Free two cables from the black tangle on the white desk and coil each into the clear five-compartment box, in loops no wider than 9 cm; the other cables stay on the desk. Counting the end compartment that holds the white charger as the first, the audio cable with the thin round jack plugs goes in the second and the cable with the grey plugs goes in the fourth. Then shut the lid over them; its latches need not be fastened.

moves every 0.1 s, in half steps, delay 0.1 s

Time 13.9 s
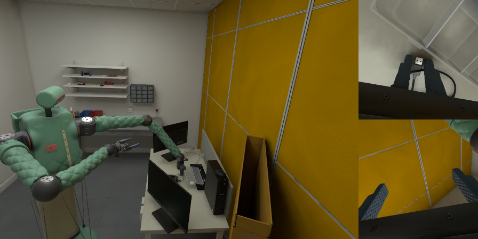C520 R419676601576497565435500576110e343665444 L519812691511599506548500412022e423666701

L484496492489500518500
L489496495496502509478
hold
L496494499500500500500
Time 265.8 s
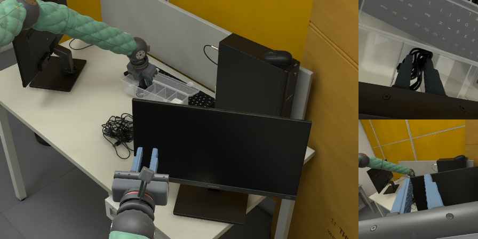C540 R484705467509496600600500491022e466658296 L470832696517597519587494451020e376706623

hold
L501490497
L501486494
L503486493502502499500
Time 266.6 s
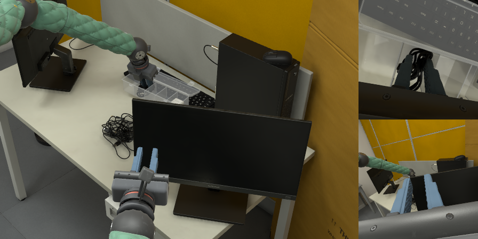C540 R484705467509496600600500491022e466658296 L471831695518596520584496446021e375704624

L508494487504510499500
L505496489503508501500
L503500491503506501500
L503502493
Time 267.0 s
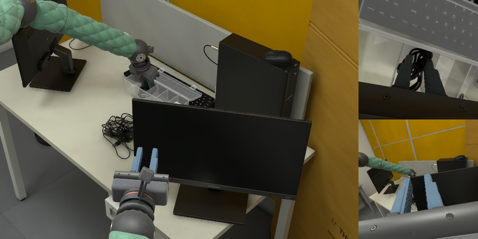C540 R484705467509496600600500491022e466658296 L473831693518596521580498440021e375704624

L501506494
L499506498
L499508498
L499508498
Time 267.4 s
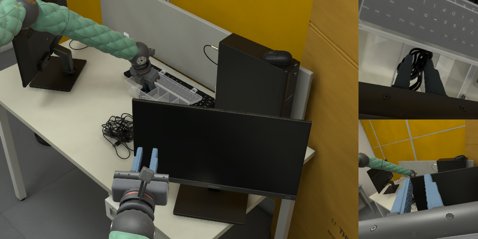C540 R484705467509496600600500491022e466658296 L473833693519596522580498440021e376706623

L499506498
L499502498
hold
hold
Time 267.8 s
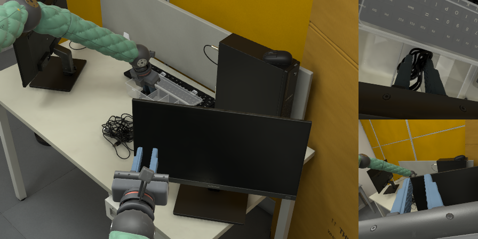C540 R484705467509496600600500491022e466658296 L473836693519596522580498440021e377707623

hold
L498494497
L498498497
L498500497
L499502498
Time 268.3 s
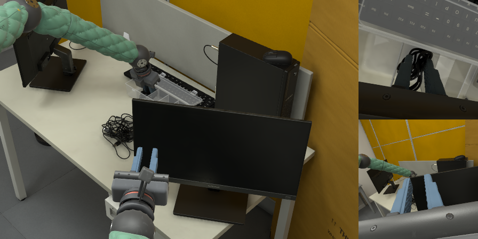C540 R484705467509496600600500491022e466658296 L473836693519596522580498440021e378708623

L499502498
L498502497
L498494497
hold
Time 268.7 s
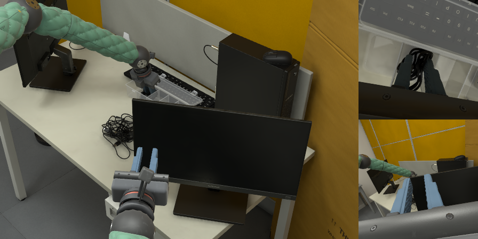C540 R484705467509496600600500491022e466658296 L474837693519596522580498440021e378708623

hold
hold
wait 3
L498494497500500500497
hold
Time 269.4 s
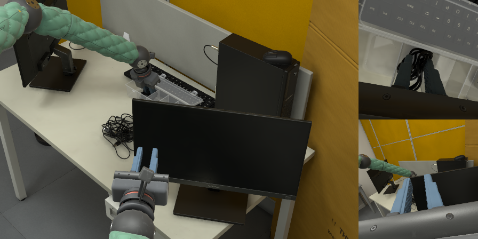C540 R484705467509496600600500491022e466658296 L474837693519596522580498440021e378708623

hold
hold
L497496499500500500497
hold
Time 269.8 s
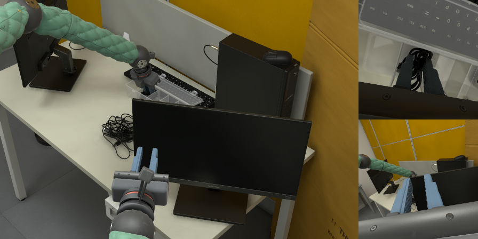C540 R484705467509496600600500491022e466658296 L474837693519596522580498440018e378708623

L498496497500500500497
L498494497
L498492497
L497488495
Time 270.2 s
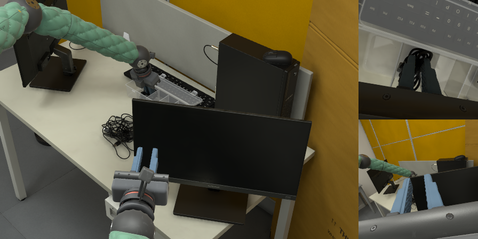C540 R484705467509496600600500491022e466658296 L474837693519596522580498440012e378708623

L495486496
L495486496
L497484495502500499503
L497484495
